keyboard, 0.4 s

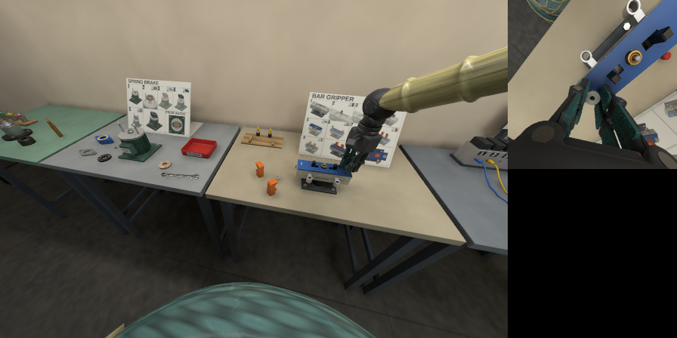R 359 416 481, 0 100 0, -28 0 96, 21. Base. Camera 532, 0 67 74, 100 0 0

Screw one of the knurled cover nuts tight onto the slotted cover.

> e30 x21
